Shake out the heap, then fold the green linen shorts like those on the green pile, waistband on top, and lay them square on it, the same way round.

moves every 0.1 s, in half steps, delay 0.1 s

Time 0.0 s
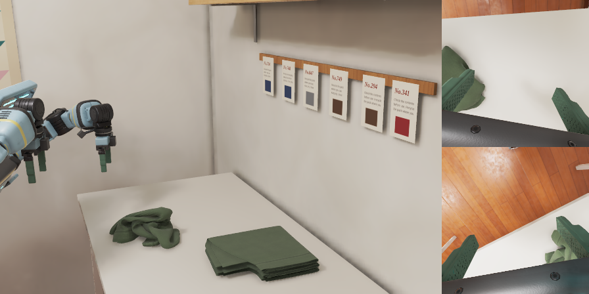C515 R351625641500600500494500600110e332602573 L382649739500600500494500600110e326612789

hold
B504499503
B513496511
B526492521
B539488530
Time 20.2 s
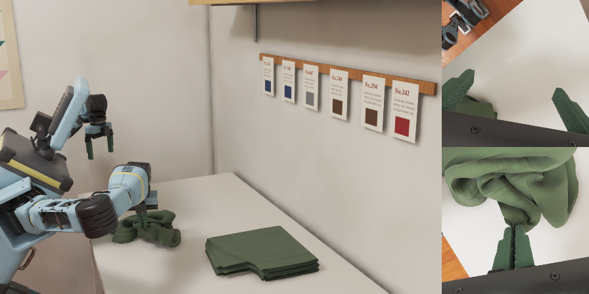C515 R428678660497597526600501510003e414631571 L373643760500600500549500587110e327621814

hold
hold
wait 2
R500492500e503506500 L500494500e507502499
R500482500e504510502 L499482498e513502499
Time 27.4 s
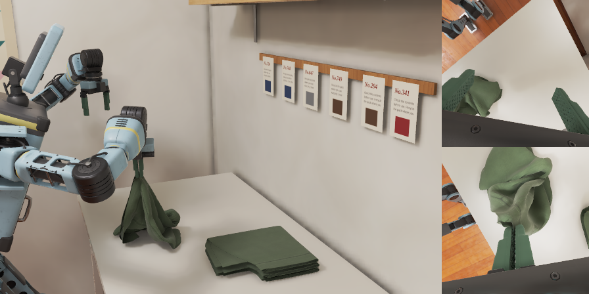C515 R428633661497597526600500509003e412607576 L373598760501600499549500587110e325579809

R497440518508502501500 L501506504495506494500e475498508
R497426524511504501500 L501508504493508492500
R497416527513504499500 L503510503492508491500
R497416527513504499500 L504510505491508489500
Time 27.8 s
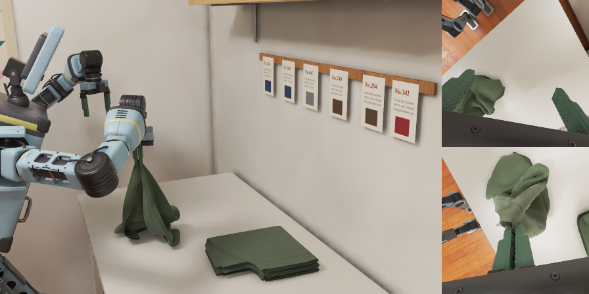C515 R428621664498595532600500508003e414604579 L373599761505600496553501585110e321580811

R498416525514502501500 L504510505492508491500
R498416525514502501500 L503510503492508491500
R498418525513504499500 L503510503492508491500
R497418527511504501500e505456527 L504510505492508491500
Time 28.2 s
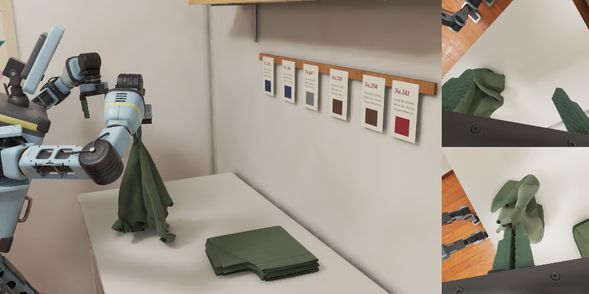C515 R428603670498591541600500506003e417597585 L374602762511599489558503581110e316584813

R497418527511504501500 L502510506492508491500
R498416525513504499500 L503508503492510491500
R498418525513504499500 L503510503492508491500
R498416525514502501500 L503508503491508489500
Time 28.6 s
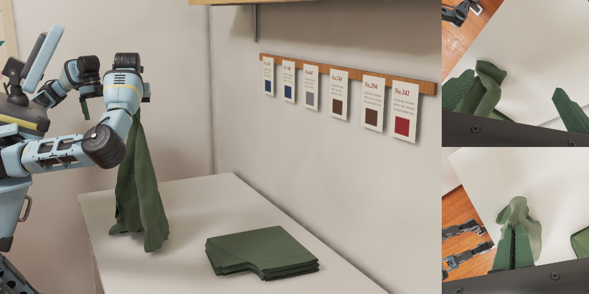C515 R427585676499587548600499503003e418587591 L375604763517597482564503577110e312587815

R497418527514502501500 L502510506492508491500
R497416527513504499500 L504510505492508491500
R498416525513504499500 L503508503492508491500
R498416525514504498500 L501508504492510491500
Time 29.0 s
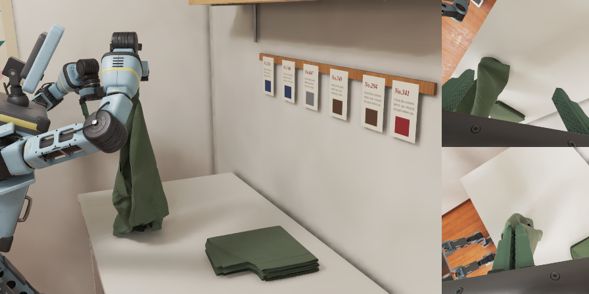C515 R427567682500582557600500500003e418578599 L376606764522594475569503573110e307590816

R498418525514504498500 L503508503492510491500
R498416525513504499500 L503508503492508491500
R498416525513504499500 L501510504492508491500
R498416525513504499500 L501510504491508489500
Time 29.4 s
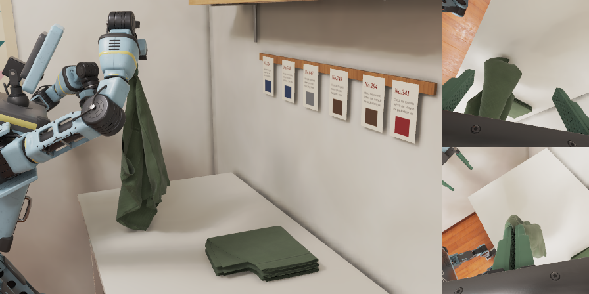C515 R426548687502577564600500498003e415568607 L376608764527591467574503568110e302593817

R498416525514504501500 L503508503491508489500
R497416527514504501500 L503508503492508491500
R498416525514504498500 L503508503492508491500
R497418524513504499500 L501508504492508491500
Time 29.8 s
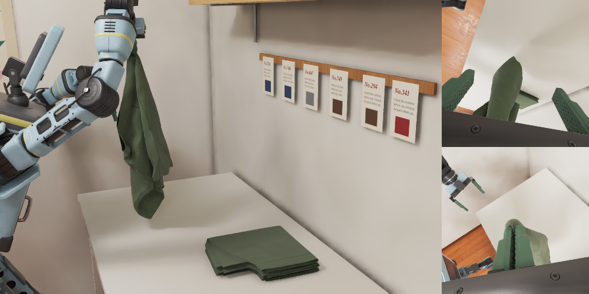C515 R426530693503570571600501495003e410557615 L377610765531586460578501563110e297596818

R496434520511504501500 L500508503493506492500
R498454515507502499500 L500504503496504495500
R502476506504502499500 L501502502
R503490500
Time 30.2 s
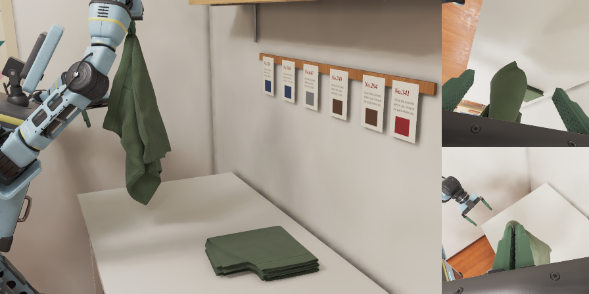C515 R425516697505565576600501493003e402547623 L377611766533582454581500559110e293598818

R502498499
hold
hold
hold
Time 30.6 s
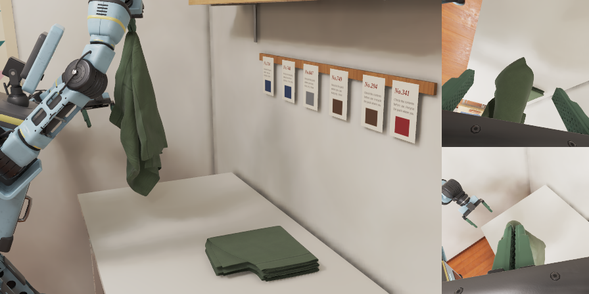C515 R426515697506565576600500492003e401546623 L377611766533582454581500559110e293598818

hold
hold
hold
hold
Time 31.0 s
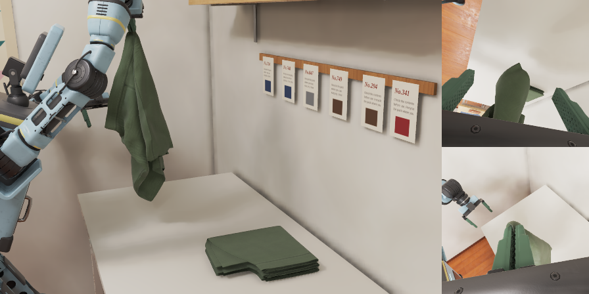C515 R426515697506565576600500492003e401546623 L377611766533582454581500559110e293598818

hold
hold
hold
hold
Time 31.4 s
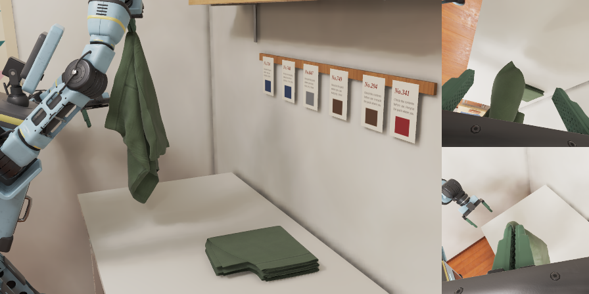C515 R426515697506565576600500492003e401546623 L377611766533582454581500559110e293598818

hold
hold
hold
hold
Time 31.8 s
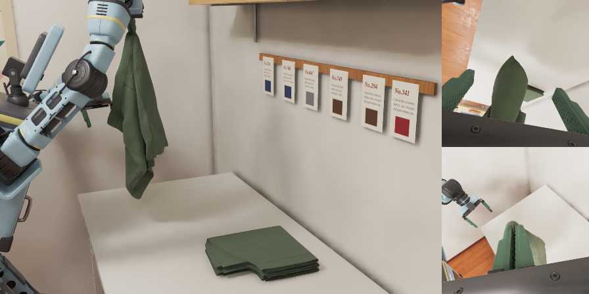C515 R426515697506565576600500492003e401546623 L377611766533582454581500559110e293598818

hold
hold
hold
hold
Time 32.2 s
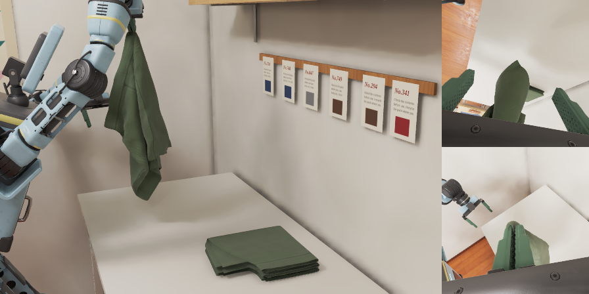C515 R426515697506565576600500492003e401546623 L377611766533582454581500559110e293598818

hold
hold
hold
hold
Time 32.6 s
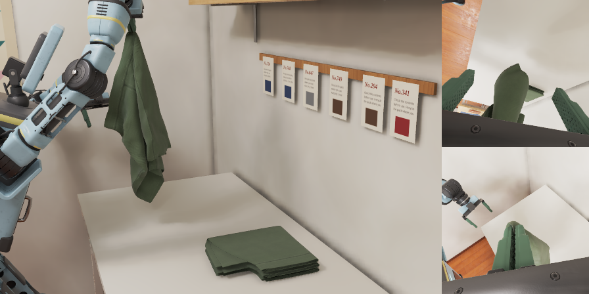C515 R426515697506565576600500492003e401546623 L377611766533582454581500559110e293598818

hold
hold
hold
hold
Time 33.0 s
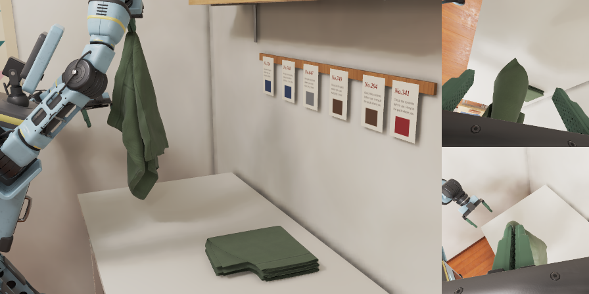C515 R426515697506565576600500492003e401546623 L377611766533582454581500559110e293598818

hold
hold
hold
hold
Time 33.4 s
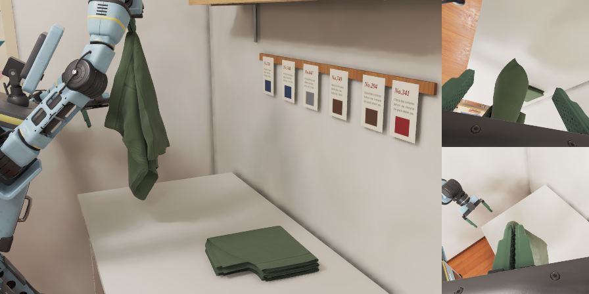C515 R426515697506565576600500492003e401546623 L377611766533582454581500559110e293598818

hold
hold
hold
hold
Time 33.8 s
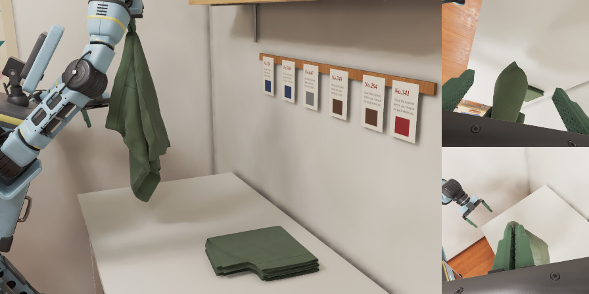C515 R426515697506565576600500492003e401546623 L377611766533582454581500559110e293598818

hold
hold
hold
hold
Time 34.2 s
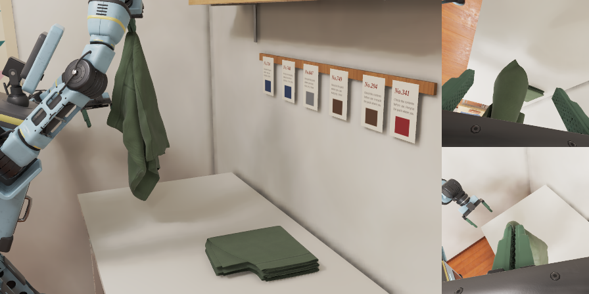C515 R426515697506565576600500492003e401546623 L377611766533582454581500559110e293598818

hold
hold
hold
hold
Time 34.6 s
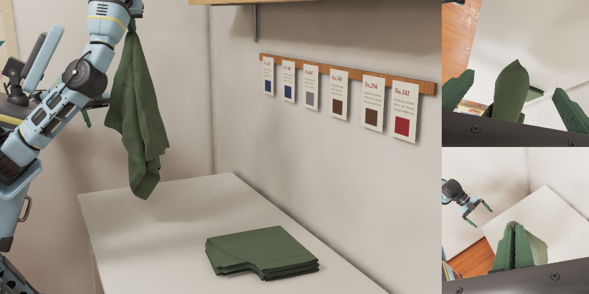C515 R426515697506565576600500492003e401546623 L377611766533582454581500559110e293598818

hold
hold
hold
hold
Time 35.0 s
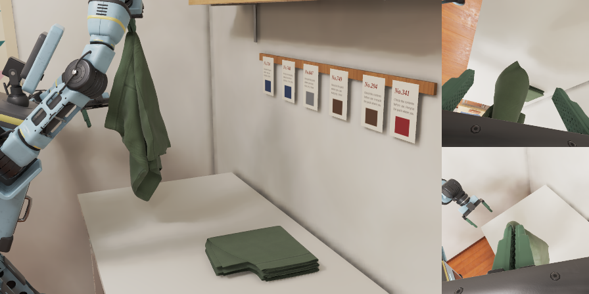C515 R426515697506565576600500492003e401546623 L377611766533582454581500559110e293598818

hold
hold
hold
hold
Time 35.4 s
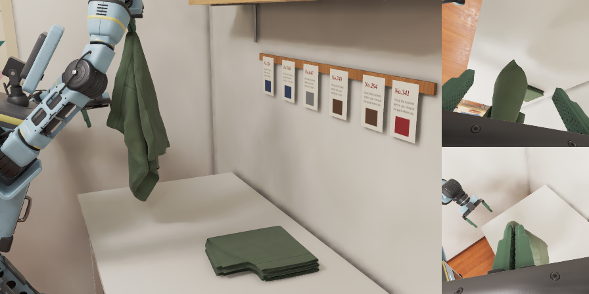C515 R426515697506565576600500492003e401546623 L377611766533582454581500559110e293598818

hold
hold
hold
hold
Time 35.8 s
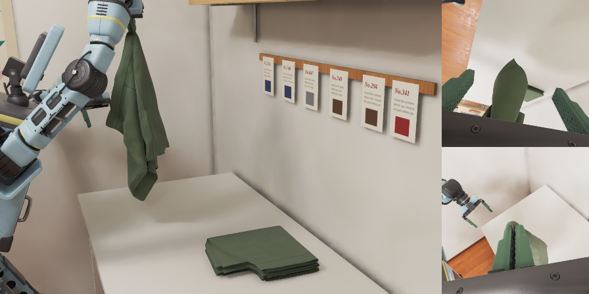C515 R426515697506565576600500492003e401546623 L377611766533582454581500559110e293598818

hold
hold
hold
hold
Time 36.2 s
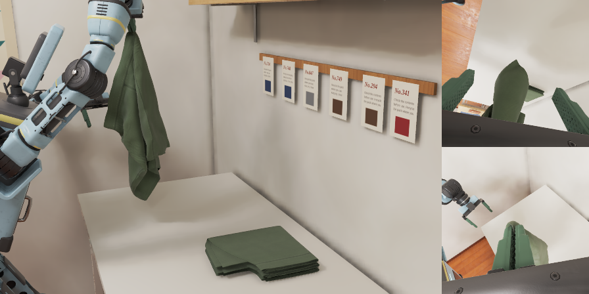C515 R426515697506565576600500492003e401546623 L377611766533582454581500559110e293598818

hold
hold
hold
hold
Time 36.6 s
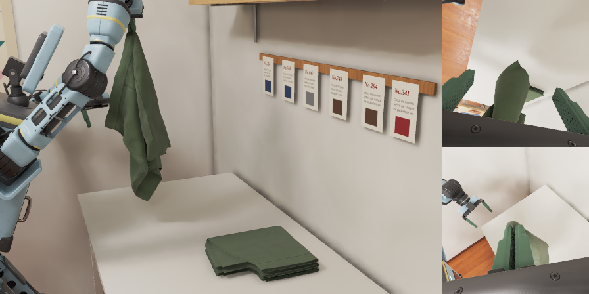C515 R426515697506565576600500492003e401546623 L377611766533582454581500559110e293598818

hold
hold
hold
hold
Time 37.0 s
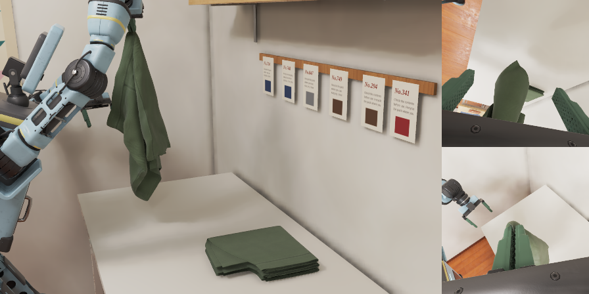C515 R426515697506565576600500492003e401546623 L377611766533582454581500559110e293598818

hold
hold
hold
hold
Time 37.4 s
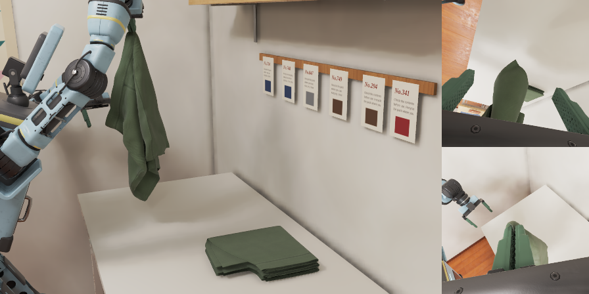C515 R426515697506565576600500492003e401546623 L377611766533582454581500559110e293598818

hold
hold
hold
hold
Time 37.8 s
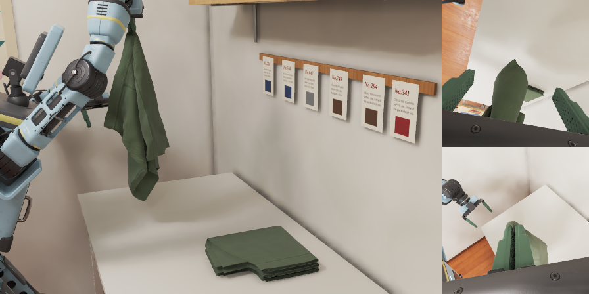C515 R426515697506565576600500492003e401546623 L377611766533582454581500559110e293598818

hold
hold
hold
hold
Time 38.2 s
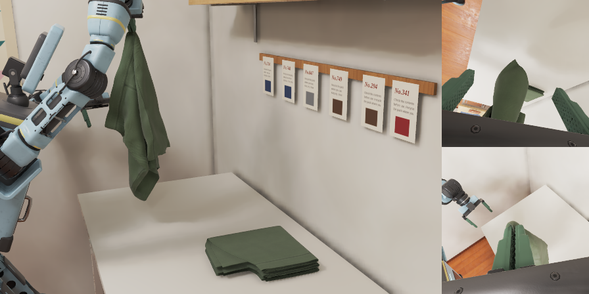C515 R426515697506565576600500492003e401546623 L377611766533582454581500559110e293598818

hold
hold
hold
hold
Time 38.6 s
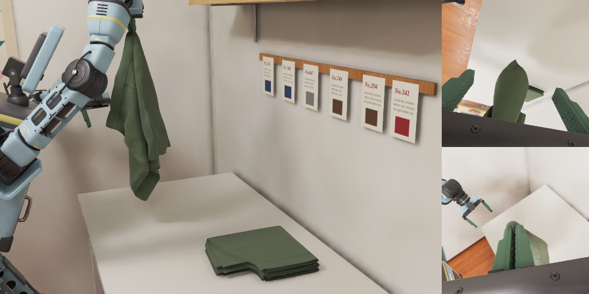C515 R426515697506565576600500492003e401546623 L377611766533582454581500559110e293598818

hold
hold
hold
hold
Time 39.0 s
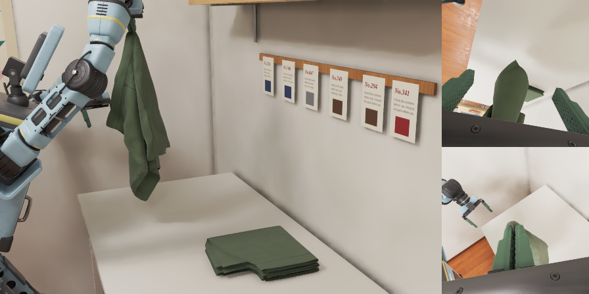C515 R426515697506565576600500492003e401546623 L377611766533582454581500559110e293598818

hold
hold
hold
hold
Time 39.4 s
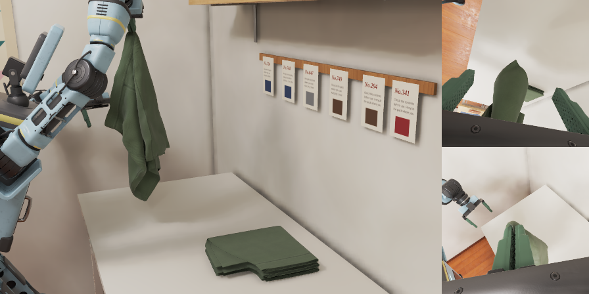C515 R426515697506565576600500492003e401546623 L377611766533582454581500559110e293598818

hold
hold
hold
hold
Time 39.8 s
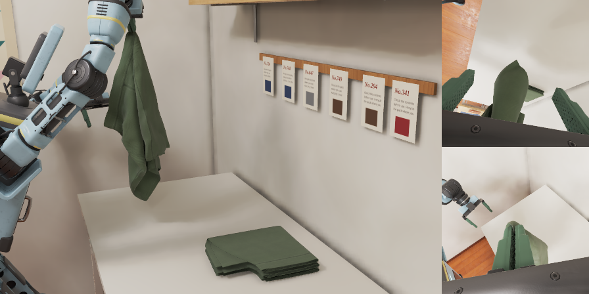C515 R426515697506565576600500492003e401546623 L377611766533582454581500559110e293598818

hold
hold
hold
hold
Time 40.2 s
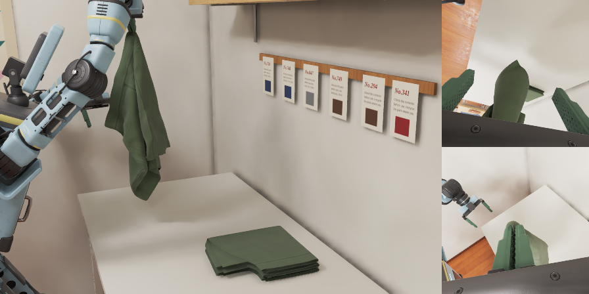C515 R426515697506565576600500492003e401546623 L377611766533582454581500559110e293598818

hold
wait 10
R501500502503504500500 L502498496497500497500
R505500503503510500500 L505496493495498494496
R510502505502516499500 L509494489492496494500
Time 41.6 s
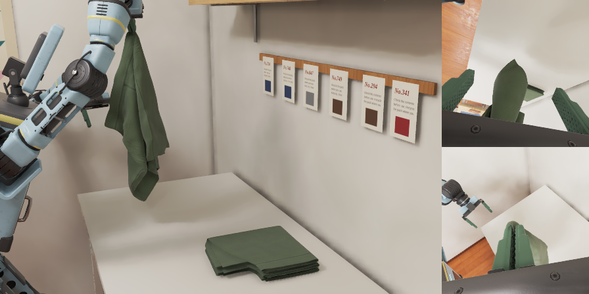C515 R426515698506564576600500491003e401546623 L377611766534582453581500559110e293598818

R509502508502520499500 L509490486491496492500
R511504509502522499500 L509490486489496491497
R512504508504522499500 L511490485489494491494
R512504508504522499500 L511490485491494489500
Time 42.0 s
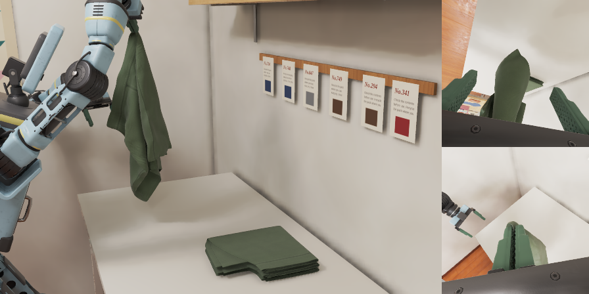C515 R428516699517564575597500478003e402547621 L379609763540576449579499561103e291598818

R511504506502522499500 L511490485491494489500
R509502508502522499500 L512490487489494491500
R509502508503522497500 L511490488491494492495
R511504506502522499500 L509490486491496492500
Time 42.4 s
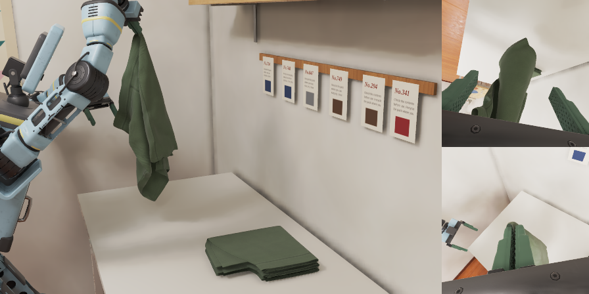C515 R430517701530562572592500462003e402547620 L382607760548569446576498565100e290599818

R511502506502522499500 L511490485489496491497
R509502508502522499500 L512490487491494489500
R509502508503522497500 L511490488491494489497
R510504505503522497500 L509490486489496491500
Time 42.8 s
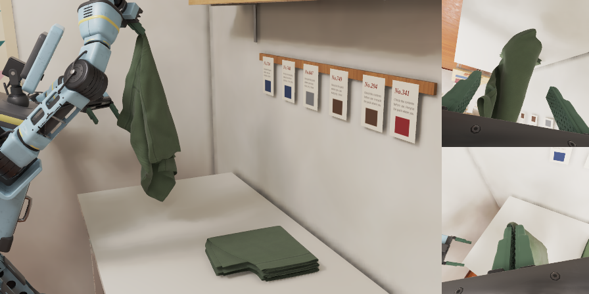C515 R433518703542561567585499447003e402546620 L384605757554562443573498568092e288599817

R510504505502522499500 L511490485489494491500
R511504506503522500500 L511490485489494491500
R509502508502522499500 L509490486491494489495
R510502505502522499500 L511490488491494489500
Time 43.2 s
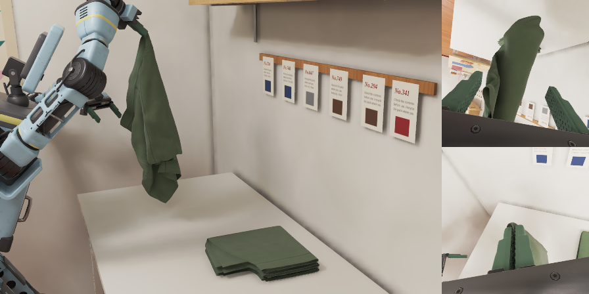C515 R435519704553560560575500434003e401545621 L387603753561553441570498571089e287600817

R508502503503522497500 L511490488491496492497
R510504505503522497500 L511490488491496492500
R510504505502522499500 L512490487489494491497
R510504505502522499500 L511490488489494491500
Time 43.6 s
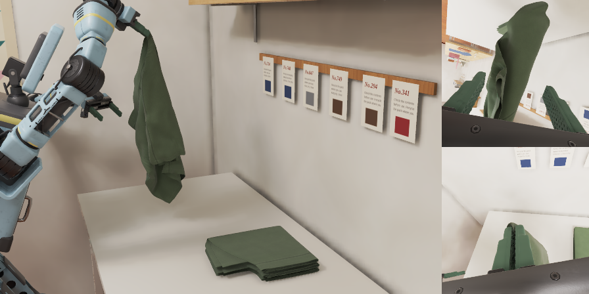C515 R437520705563558551563500422003e399544624 L389601751566544440568499574081e287600817

R507502505502520499500 L508488488491494489500
R505502503502516499500 L506490489493496492500
R504502502502512499500 L506494492495498494500
R504500502502508499500
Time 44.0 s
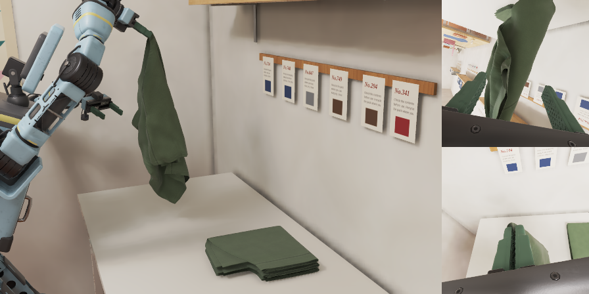C515 R439521706570557542551500414003e397542627 L391598748572536440564500577078e287601817

hold
hold
hold
hold
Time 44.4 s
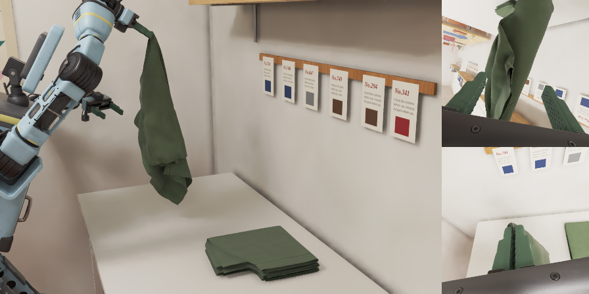C515 R439521707572557540548501412003e396542628 L392598748572534440564500577078e287601817

hold
hold
hold
hold
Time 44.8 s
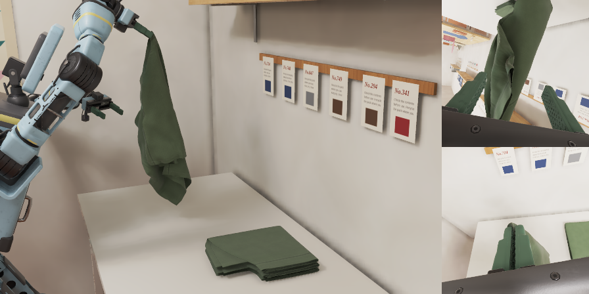C515 R439521707572557540548501412003e396542628 L392598748572534440564500577078e287601817

hold
hold
hold
hold
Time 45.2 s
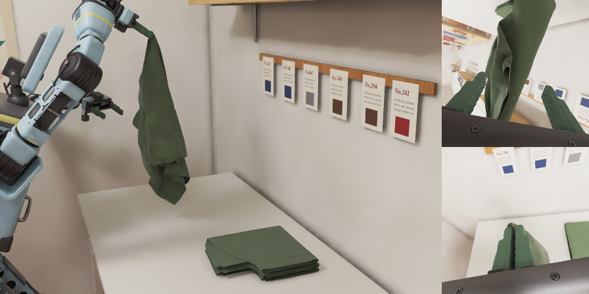C515 R439521707572557540548501412003e396542628 L392598748572534440564500577078e287601817

hold
hold
hold
hold
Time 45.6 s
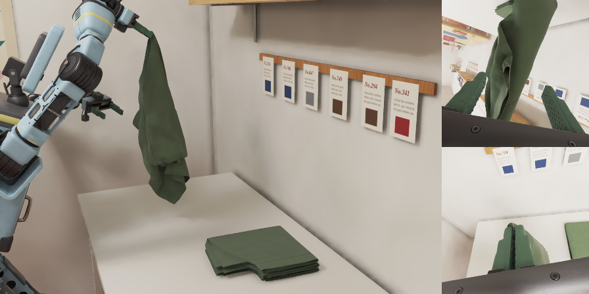C515 R439521707572557540548501412003e396542628 L392598748572534440564500577078e287601817

hold
hold
hold
hold
